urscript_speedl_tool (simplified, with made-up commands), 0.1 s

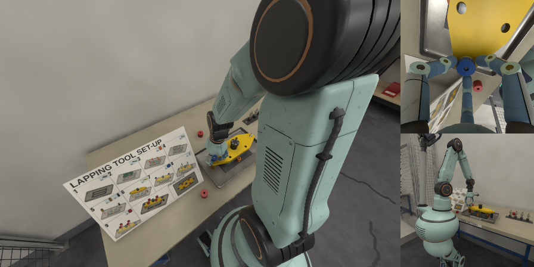R 66 591 346, 0 100 1, 42 0 -91, 36, tips 0 -28 147, 23 11 147, -21 12 146. Base. Camera 694, 0 77 64, 100 0 0

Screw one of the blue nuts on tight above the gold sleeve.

speedl(in_tool([0.000, 0.000, 0.000, 0.00, -0.01, -1.53]), a=5)
rq_move(187)
set_thumb([0.000, 0.000, 0.000])
set_index([0.000, 0.000, 0.000])
set_middle([0.000, 0.000, 0.000])
set_base([0.000, 0.000, 0.00])
